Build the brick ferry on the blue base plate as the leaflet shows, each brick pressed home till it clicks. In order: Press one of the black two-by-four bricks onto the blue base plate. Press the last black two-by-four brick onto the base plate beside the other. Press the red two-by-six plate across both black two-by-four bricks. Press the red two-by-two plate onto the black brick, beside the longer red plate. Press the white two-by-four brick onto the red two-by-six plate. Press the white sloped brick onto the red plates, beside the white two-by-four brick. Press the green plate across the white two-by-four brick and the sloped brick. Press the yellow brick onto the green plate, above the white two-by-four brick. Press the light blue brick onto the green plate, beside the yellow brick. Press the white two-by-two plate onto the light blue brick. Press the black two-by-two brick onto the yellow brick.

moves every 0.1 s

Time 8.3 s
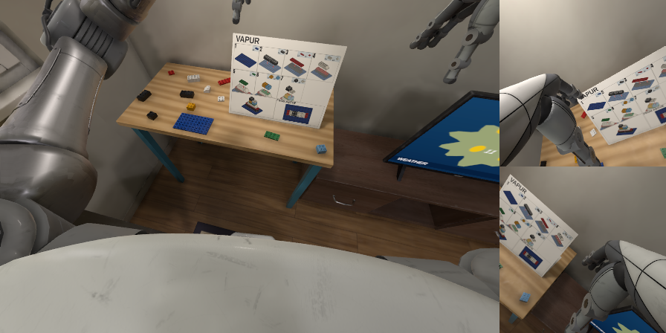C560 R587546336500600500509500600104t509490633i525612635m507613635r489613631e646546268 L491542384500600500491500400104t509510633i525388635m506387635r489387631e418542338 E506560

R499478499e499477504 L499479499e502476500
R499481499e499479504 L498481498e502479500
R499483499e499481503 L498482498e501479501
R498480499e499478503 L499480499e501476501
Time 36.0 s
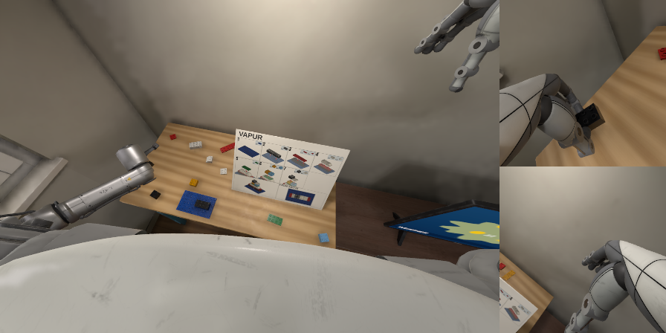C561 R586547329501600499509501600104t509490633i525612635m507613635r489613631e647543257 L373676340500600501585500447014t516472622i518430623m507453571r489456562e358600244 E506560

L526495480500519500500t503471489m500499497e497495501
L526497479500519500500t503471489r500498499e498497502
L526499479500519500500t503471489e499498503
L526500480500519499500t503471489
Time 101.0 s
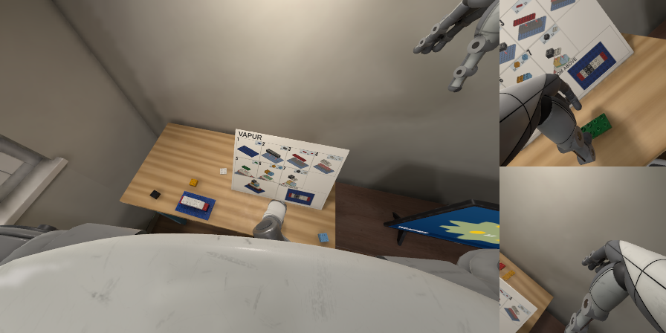C561 R586547329501600499509501600104t509490633i525612635m507613635r489613631e646543257 L523679284500600500464500407027t515480622i517419623m507453580r489457571e437643216 E506560

hold
hold
L499508499
L498515499
L498520499
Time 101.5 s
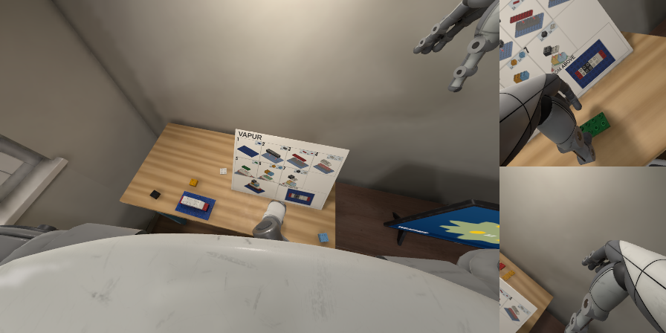C561 R586547329501600499509501600104t509490633i525612635m507613635r489613631e646543257 L523682284500600500464500407027t515480622i517419623m507453580r489457571e436643216 E506560

L498522499
L498518499
L499512499t500499500i500502500
L499507499t501495500i501505500
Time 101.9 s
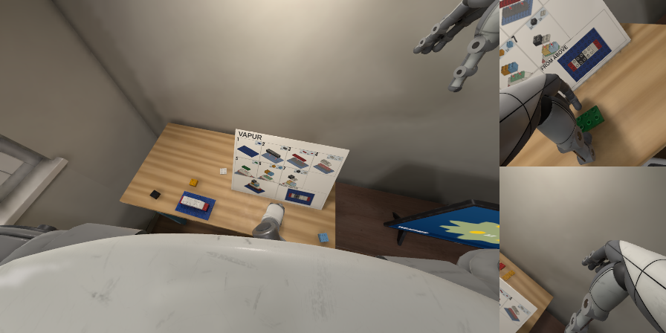C561 R586547329501600499509501600104t509490633i525612635m507613635r489613631e646543257 L523689284500600500464500407027t515480622i517419623m507453580r489457571e435643216 E506560

L499505499t501492500i501508500
L499504499500501500500t502489500i501507500
Lt500496500
Lt500496500i500504500
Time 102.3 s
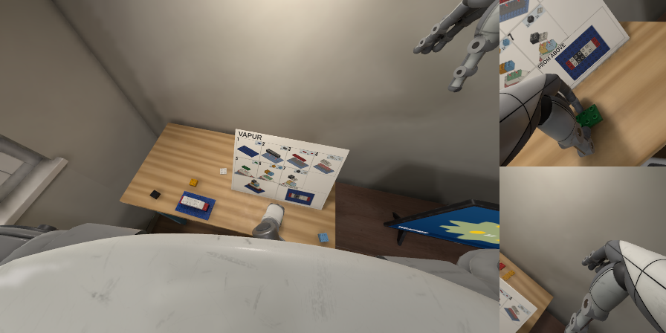C561 R586547329501600499509501600104t509490633i525612635m507613635r489613631e646543257 L523690284500600500463500407015t516471622i518427623m507453580r489457571e435643216 E506560

Lt500499500i500502500
Lt500496499i501504498m500500498r500500498
Lt500496499i501504498m500500497r500500497
Lt500495499i501505499m500500496r500500497
Lt500495499m500500497r500500497
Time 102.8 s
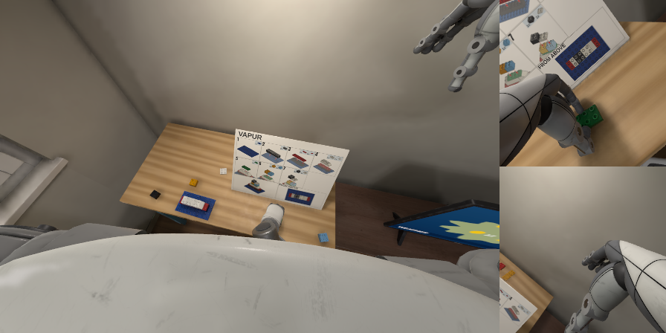C561 R586547329501600499509501600104t509490633i525612635m507613635r489613631e646543257 L523690284500600500463500407013t516470622i518429623m507453577r489457568e435643216 E506560

Lt500495499m500500497r500499497
L499500499t500495499
L499498499t500495499m500499498
L499495499
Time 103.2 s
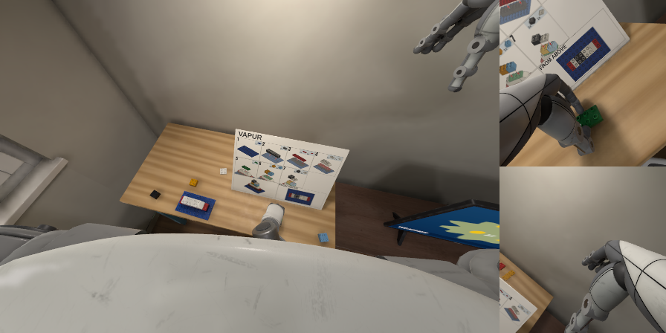C561 R586547329501600499509501600104t509490633i525612635m507613635r489613631e646543257 L523689284500600500463500407013t516470622i518429624m507453574r489456565e435643216 E506560

L498492499t500494499i500506498r500500499e505502515
L495483500i501507498m500500498e504502514
L490475501t500493498i501508497r500499498e502502512
L477473502500499500500t501491498i502509497m500500497r500499498e492501511
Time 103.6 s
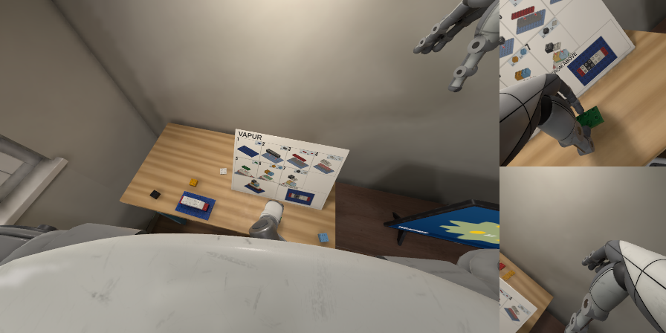C561 R586547329501600499509501600104t509490633i525612635m507613635r489613631e646543257 L520680285501600500463500407013t516470622i518429624m507453572r489455564e434643216 E506560

L464476505500498499500t501490497m500499497r500499498
L453482508499498499500t501490497i502510496r500499498
L448488508499498499500
L446493508e461495512
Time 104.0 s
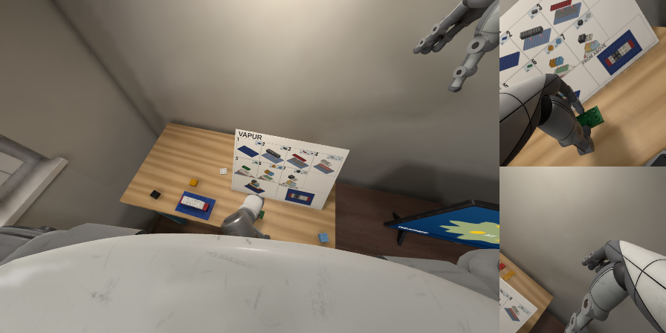C561 R586547329501600499509501600104t509490633i525612635m507613635r489613631e647543257 L500672288503600499466500406013t516469622i519429624m507452569r489454562e420641213 E506560

L446496509500498499500t501490497i501510496m500500499r500499498e459493514
L446498509500498499500e459490512
L446500509500498499500e459487512
L446500509500498499500e458484513
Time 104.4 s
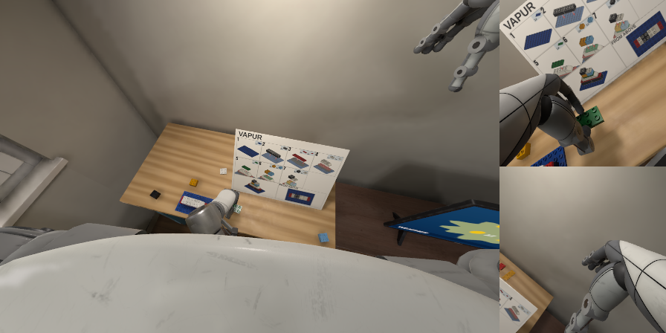C561 R586547329501600499509501600104t509490633i525612635m507613635r489613631e647543257 L477670293505600498468500405013t516469622i518429624m507452568r489453560e400634211 E506560

L446501508500498499500e458481513
L446501508500498499500
L446502508500498499500
L447502508500498499500
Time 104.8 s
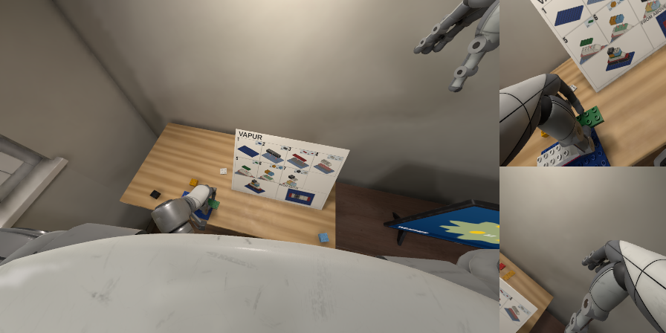C561 R586547329501600499509501600104t509490633i525612635m507613635r489613631e647543257 L454670297507600498471500404013t516469622i518429624m507452568r489453560e381622208 E506560

L449503508
L456505507500499500500
L465507505500499500500
L478508503
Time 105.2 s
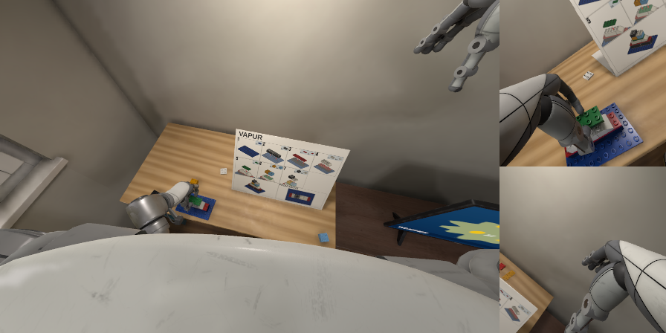C561 R586547329501600499509501600104t509490633i525612635m507613635r489613631e647543257 L436672300508600498472500404013t516469622i518429624m507452568r489453560e368610206 E506560

L489509500
L496506498e498504520
Le498505521
hold
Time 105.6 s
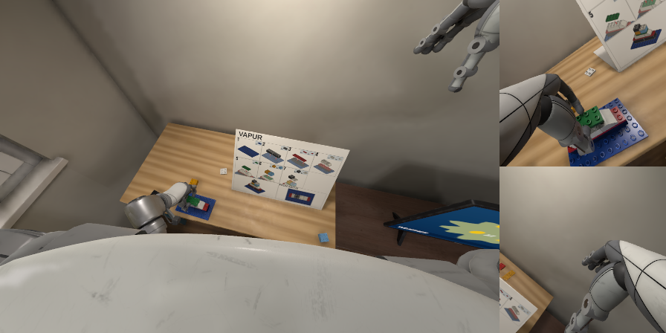C561 R586547329501600499509501600104t509490633i525612635m507613635r489613631e647543257 L435673300508600498472500404013t516469622i518429624m507452568r489453560e367608206 E506560

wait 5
L500502499
hold
hold
L500501498
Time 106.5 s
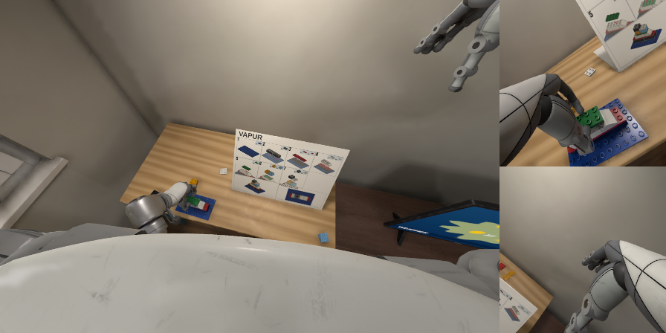C561 R586547329501600499509501600104t509490633i525612635m507613635r489613631e647543257 L435673300508600498472500404013t516469622i518429624m507452568r489453560e367608206 E506560

L500502497501499498500
L499503495502498496500
L498504495502498496500
L498505497
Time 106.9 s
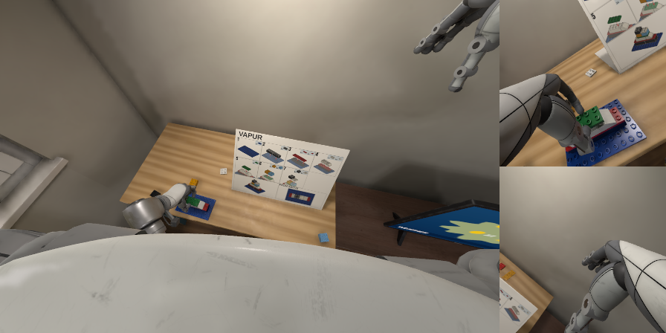C561 R586547329501600499509501600104t509490633i525612635m507613635r489613631e647543257 L435674299512599500474503403013t516469622i518429624m507452568r489453560e368608203 E506560

L499505498
L500506499
L500505499
hold
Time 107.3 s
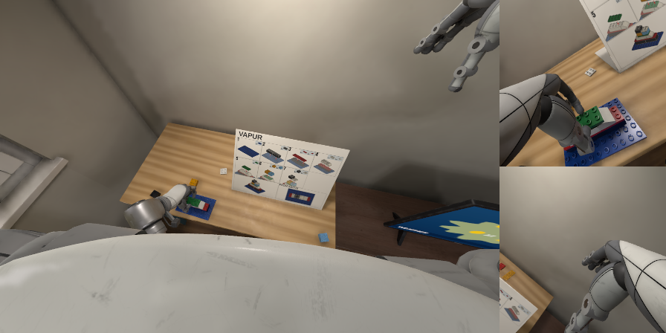C561 R586547329501600499509501600104t509490633i525612635m507613635r489613631e647543257 L435675300512599500474503403013t516470622i518429624m507452568r489453560e369609202 E506560

L499503498
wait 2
L500506498t502489497i502511496m500500499
L500510498t502486496i502514494r500501501
L500513498t503478493i504521490m500500501
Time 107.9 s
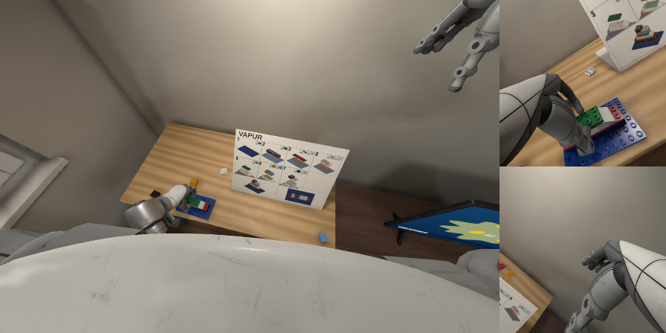C561 R586547329501600499509501600104t509490633i525612635m507613635r489613631e647543258 L435676300512599501474504403014t516470622i518429623m507452568r489453560e369609202 E506560

L500516498t503472489i505526486m500500501
L500515497t504470488i505528485
L500515497t504469488m500500499
Lt503469488r500499499
Lt502476492i503522490
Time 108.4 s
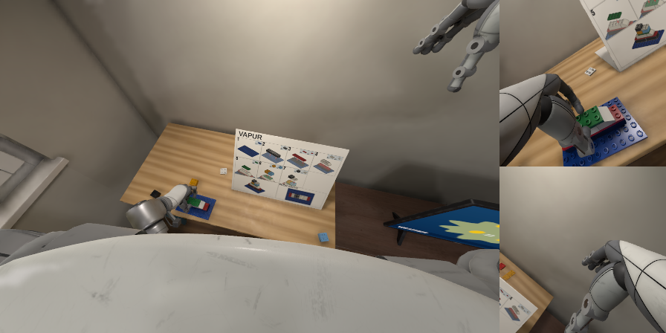C561 R586547330501600499509501600104t509490633i525612635m507613635r489613631e647543258 L435677301512599501474504403014t516471621i519430622m507452568r489454561e370610203 E506560

L500511497t501491499i501508498m500500501r499500500
L499507497t500500501i501500500m500500501r500501501
L499504496t500501500i501499500
L499502496i500498501
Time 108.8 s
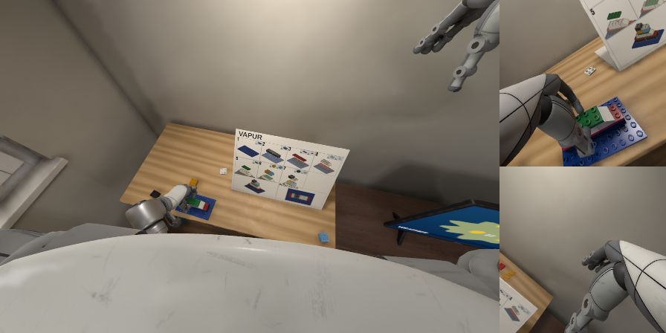C561 R586547330501600499509501600104t509490633i525612635m507613635r489613631e647543257 L435677300512599500474504403015t516472622i519429622m507452569r489454561e369610202 E506560

L499501497t500502500i500498501
Lt499503500i499497501
Lt499506500i499492500m500501503r500501503
L500501498t499506500i498489500m500501506r500501506
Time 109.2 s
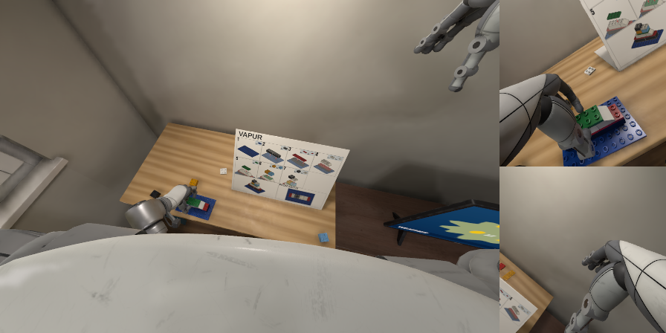C561 R586547329501600499509501600104t509490633i525612635m507613635r489613631e647543257 L435677299512599500474503403020t516475622i518425623m507452569r489454562e369609202 E506560

Li498492500m500500506r500501506
Li499497501m500500507r500501506
Li500501501m500500506r500501505
L499497498
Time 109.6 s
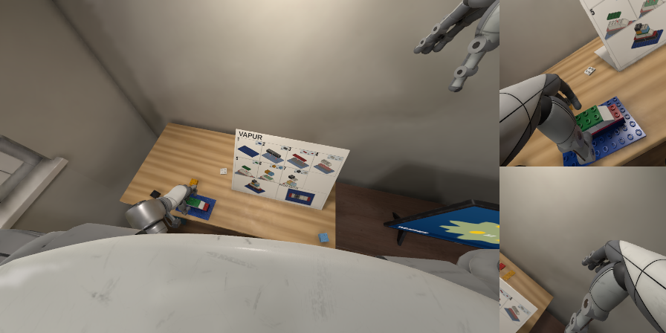C561 R586547329501600499509501600104t509490633i525612635m507613635r489613631e647543257 L435677299512599500474503403028t515479622i516418624m507453578r489456569e369609202 E506560

L499492499i500501500
L499486503
L497483509500500501500t500500501
L495487521500499503500
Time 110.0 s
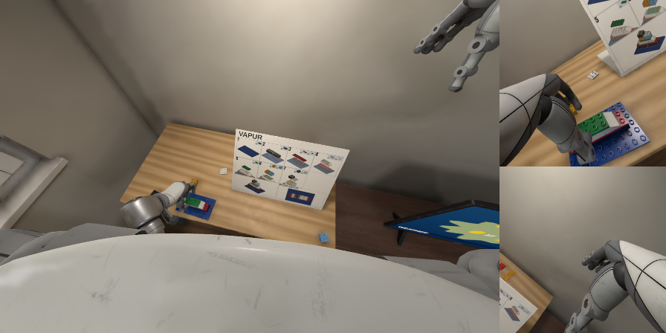C561 R586547329501600499509501600104t509490633i525612635m507613635r489613631e647543257 L434671302512599500474503403027t515479622i517419624m507453580r489456571e367607205 E506560

L492495533500499504500
L490503541500500505500e496511563
L490509543500500506500e501512563
L492514536501499505500e506513554
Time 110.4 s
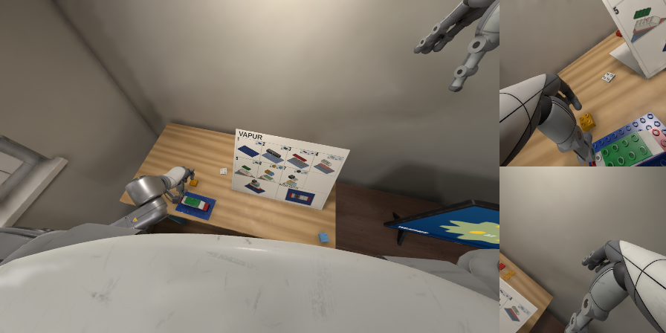C561 R586547329501600499509501600104t509490633i525612635m507613635r489613631e647543257 L430671318504600500475501403027t515479622i516419624m507453580r489456571e365610222 E506560

L494516526501500504500e509512543
L496515514
L498512504
hold
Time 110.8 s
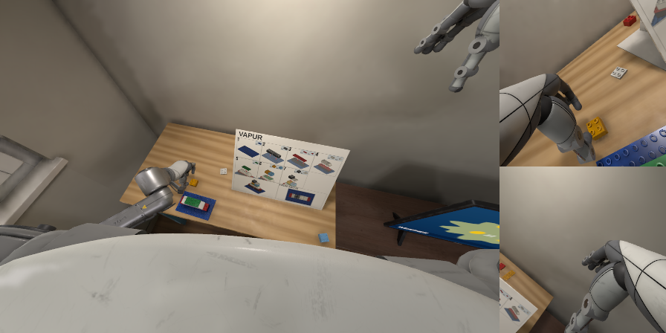C561 R586547329501600499509501600104t509490633i525612635m507613635r489613631e647543257 L428677326501600500475500403027t515479622i516419624m507453580r489456571e367613228 E506560

L500503498
hold
hold
L500507498
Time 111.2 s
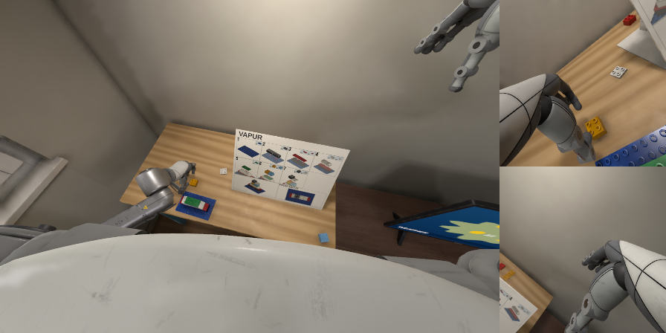C561 R586547329501600499509501600104t509490633i525612635m507613635r489613631e647543257 L428677326501600500475501403027t515479622i516419624m507453580r489456571e367613228 E506560

L500512497
L500516497500499501500
L500518498
L500518499500500500500
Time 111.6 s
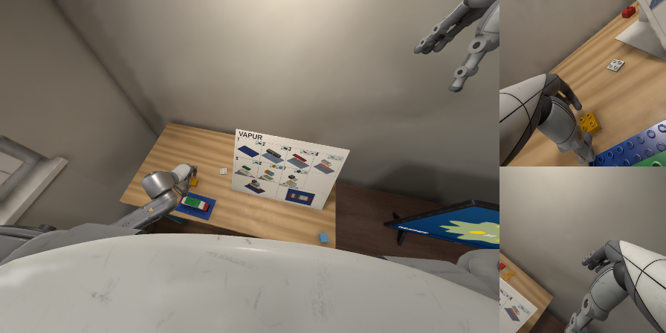C561 R586547329501600499509501600104t509490633i525612635m507613635r489613631e647543257 L428684326500600500476500403027t515479622i516419624m507453580r489456571e370616227 E506560

L500516499t500499500i500502500
L500511498t501495500i501505500
L499507498
Lt501495500i501505500
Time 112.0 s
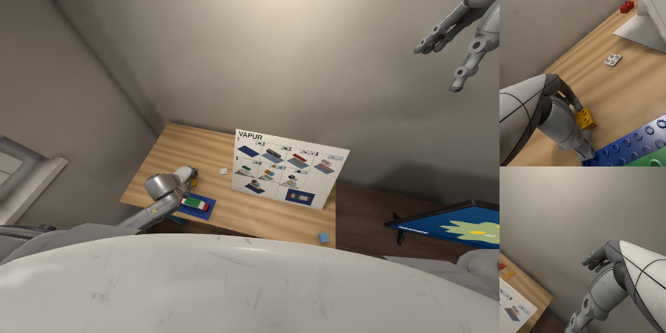C561 R586547329501600499509501600104t509490633i525612635m507613635r489613631e647543257 L428688326500600500475500403021t515475622i517424624m507453580r489456571e372618227 E506560

L500502499t501495500i501505500
Lt501495500i500505500
Lt501495500i500505500
Lt500495498i500505498
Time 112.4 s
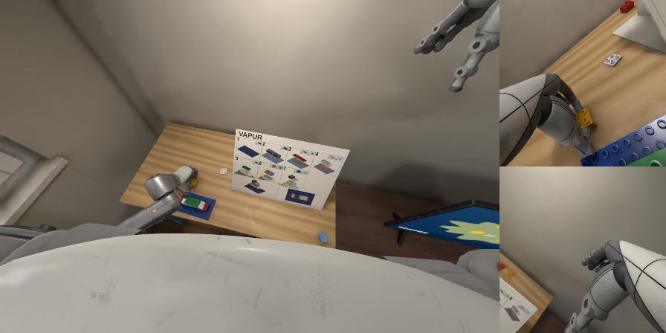C561 R586547329501600499509501600104t509490633i525612635m507613635r489613631e647543257 L428688326500600500475500403016t516472623i517427624m507453580r489456571e372618227 E506560

Lt501484495i503516493m500500498r500500498
Lt502474490i505525487m500500496r500500497
L500499498t503471489i506527485r500500497
L500495498t503470488i506527485m500500497r500500497
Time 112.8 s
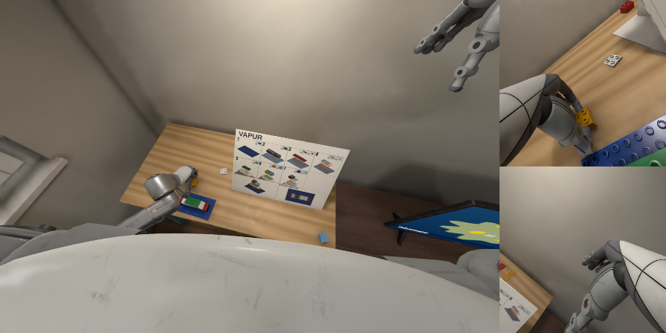C561 R586547329501600499509501600104t509490633i525612635m507613635r489613631e647543257 L428687326500600500475500403013t516470622i518429623m507453576r489456568e372618227 E506560

L499490498t503470488m500500497r500500497
L499484498t503471488m500500497r500500497
L500475495t503471488m500500497r500500497
L501468490t503471488m500500497r500499497
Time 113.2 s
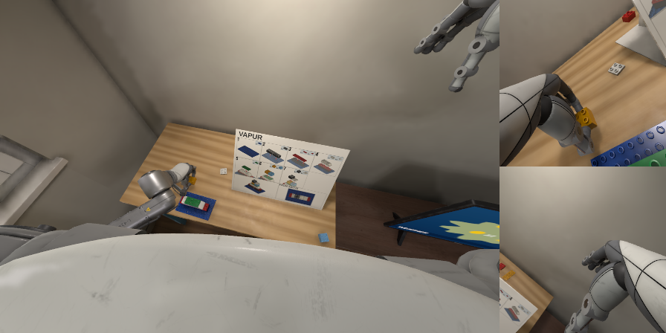C561 R586547329501600499509501600104t509490633i525612635m507613635r489613631e647543257 L428678325500600500475500403013t516470622i518429623m507452572r489456564e369615227 E506560

L501469480t503471488m500500497r500499497
L503474470499501500500t503471488m500500497r500499497e490489504
L503484461t503471488m500499497r500499498e493491495
L503494456t503471488r500499498e498496486
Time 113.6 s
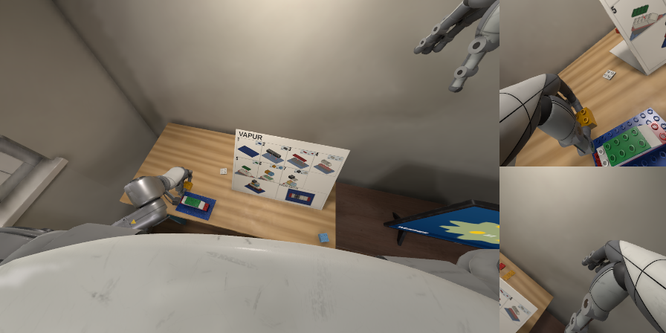C561 R586547329501600499509501600104t509490633i525612635m507613635r489613631e647543257 L430667312500600500475500403014t516470622i518429623m507452569r489455561e364609219 E506560

L503501460500501500500t503471488r500498499e502500486
L503506468t503471488e504503493
L502509481t503471488e504506504
L500510491t503471488e504508513
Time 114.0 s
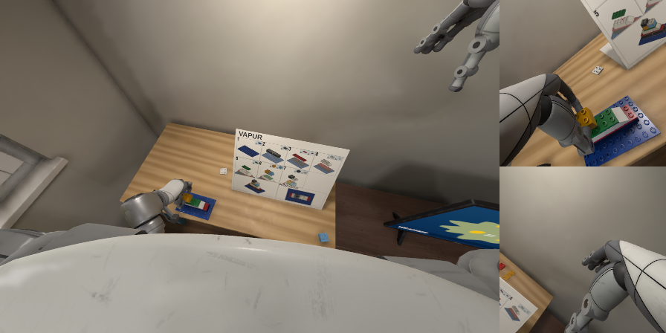C561 R586547329501600499509501600104t509490633i525612635m507613635r489613631e647543257 L431669301500600500474500404014t516470622i518429623m507451568r489453560e365607208 E506560

L500508496t503471488e502508518
Lt503471488
Lt503471488
L499501498t502471488
Lt502471488
Lt502471488
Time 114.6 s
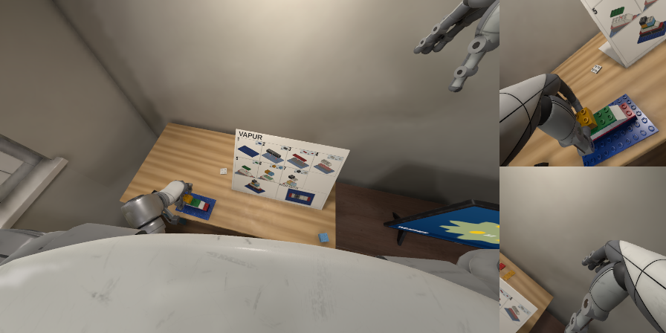C561 R586547329501600499509501600104t509490633i525612635m507613635r489613631e647543257 L431670301500600500474500404014t516470622i518429623m507451568r489453560e365607207 E506560

L499503498t502471488
L499505498500500501500t502471488
L499506498t502471488
L499506499t502471488
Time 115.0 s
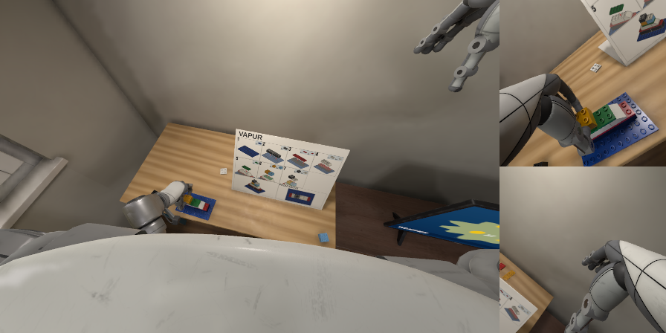C561 R586547329501600499509501600104t509490633i525612635m507613635r489613631e647543257 L431671301499600499474499404014t516470622i518429623m507451568r489453560e366608207 E506560

L499505499t502471488
L500506498500499500500t502471488
L500505498t502471488
Lt502471488
